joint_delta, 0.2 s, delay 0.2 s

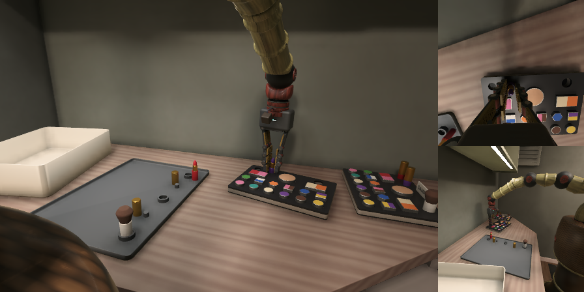R joints 5 71 9 41 0 58 3, 850 -73 44, 0 0 -100, -14 -99 0, 18. Torso joints 365. Base. Camera 80 -189 350, 89 34 -31, 37 -93 2

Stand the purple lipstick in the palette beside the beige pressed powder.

R499500500500500501501515 B500500500
